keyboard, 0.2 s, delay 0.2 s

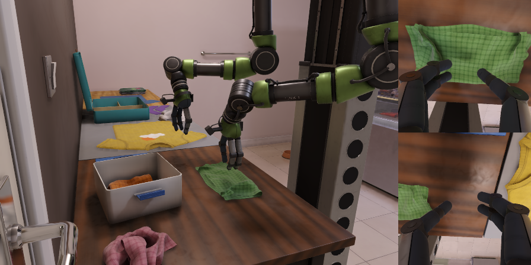R -63 303 1092, 0 100 0, -49 0 87, 42, tips 0 -30 146, 12 29 147, -12 29 147. L 99 353 876, 0 100 0, -33 0 94, 42, tips 0 30 145, 12 -29 146, -12 -29 147. Base. Camera 425, 0 28 96, 100 -1 0

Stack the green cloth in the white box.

L> a3 f24 x14 thumb 0 -3 0 index 0 2 0 middle 0 2 0
